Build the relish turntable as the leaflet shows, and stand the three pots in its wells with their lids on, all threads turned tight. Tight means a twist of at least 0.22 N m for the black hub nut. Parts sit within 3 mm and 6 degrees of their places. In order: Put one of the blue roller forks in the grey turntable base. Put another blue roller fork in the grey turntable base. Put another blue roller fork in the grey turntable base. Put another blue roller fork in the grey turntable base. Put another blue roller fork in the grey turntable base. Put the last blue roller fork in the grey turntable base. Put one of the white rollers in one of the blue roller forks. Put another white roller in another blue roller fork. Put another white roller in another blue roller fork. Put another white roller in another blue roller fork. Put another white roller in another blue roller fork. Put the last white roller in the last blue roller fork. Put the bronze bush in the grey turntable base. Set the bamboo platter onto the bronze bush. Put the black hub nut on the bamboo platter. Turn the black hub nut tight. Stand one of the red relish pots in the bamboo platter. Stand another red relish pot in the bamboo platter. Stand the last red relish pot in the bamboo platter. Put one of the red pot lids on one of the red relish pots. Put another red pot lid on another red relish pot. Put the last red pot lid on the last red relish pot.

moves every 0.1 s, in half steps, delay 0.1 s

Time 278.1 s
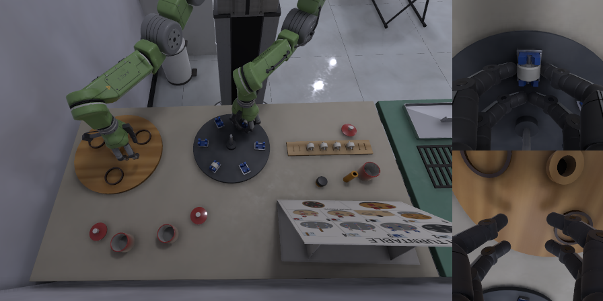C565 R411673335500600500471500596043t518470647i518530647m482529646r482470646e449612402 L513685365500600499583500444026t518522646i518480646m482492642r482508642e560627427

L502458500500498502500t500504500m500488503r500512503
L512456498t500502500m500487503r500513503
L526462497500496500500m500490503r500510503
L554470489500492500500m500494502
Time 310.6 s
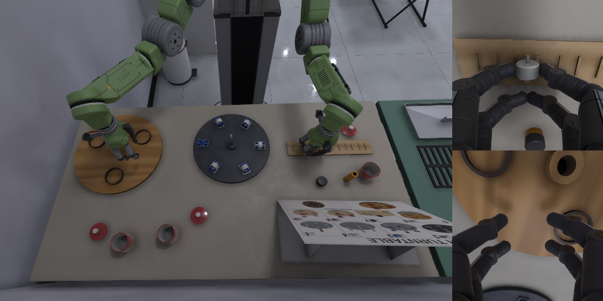C565 R411673335500600500471500596043t518470647i518530647m482529646r482470646e449613402 L576688338500600500600500501020t518518646i518481646m482494642r482506642e570629415

L496470500500502500500t500487495i500518493m500506498r500494498
L486468494500508500500t500489496i500516494m500504498r500496498
L466472489500514500500t500491497i500513496m500501500r500499500
L442474479500524500500t500493497i500511496m500499500r500501500
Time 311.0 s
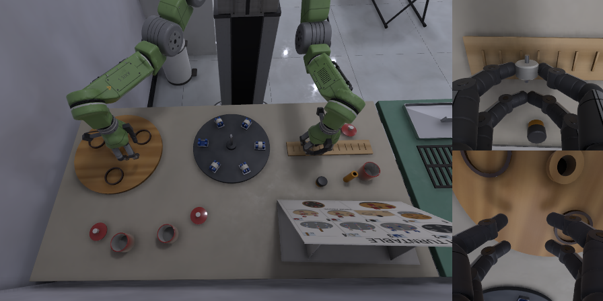C565 R411673335500600500471500596043t518470647i518530647m482529646r482470646e449613402 L574682337500600500600500498020t518517647i518480646m482494643r482506643e569627414

L419478472500536500500t500494498i500510497m500498501r500502501
L399480464500544500500t500494498i500508498m500497501r500503501
L385484464500550500500t500494498
L379486468500552502500
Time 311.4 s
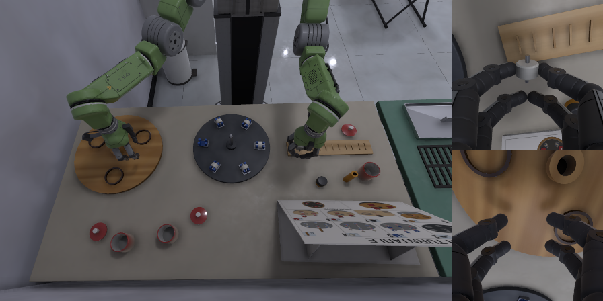C565 R411673335500600500471500596043t518470647i518530647m482529646r482470646e449613402 L556678331501600500596500472021t518518647i518480647m482491644r482509644e564624406

L378488474500552502500
L378490478498554502500i500509497
L376492486498554502500i500510497r500499500
L376496496500554502500t500493498m500501500
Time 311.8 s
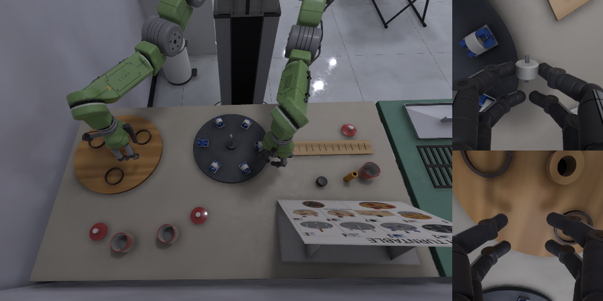C565 R411673335500600500471500596043t518470647i518530647m482529646r482470646e449613402 L530676325501600500578500438021t518518647i518480647m482491644r482510644e553619397

L378498504500556502500
L378500514498556502500
L381502528498554502500
L383502540500554502500t500495498i500508497m500498500r500502500
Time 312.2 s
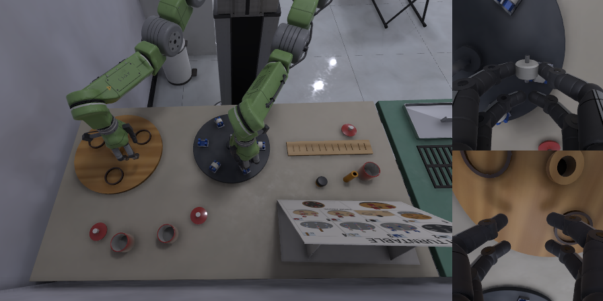C565 R411673335500600500471500596043t518470647i518530647m482529646r482470646e449613402 L504676326501600500548500412021t518518647i518480647m482491644r482509644e541614393

L387502552500554502500i500507498m500497501r500503501
L393502564500552502500t500496498i500506498m500497501r500503501
L405502570500546502500t500494498i500508498m500499500r500501500
L419502566500538502500t500492498i500511497m500503499r500497499
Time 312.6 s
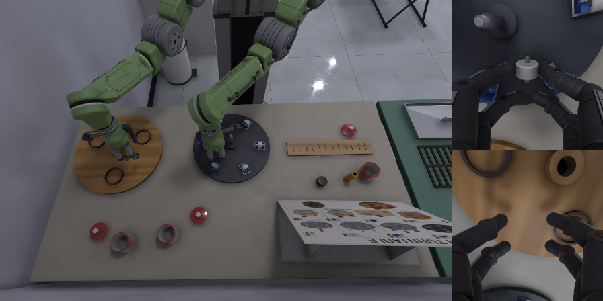C565 R411673335500600500471500596043t518470647i518530647m482529646r482470646e449613402 L481677337501600500513500401022t518518647i518480647m482489645r482511645e530612396

L441502557500528502500t500491497i500513496m500505498r500494498
L463502541500520502500m500505498
L482502524500512502500t500492497i500512496m500502499r500498499
L494500510t500494498i500510497m500499501r500502501
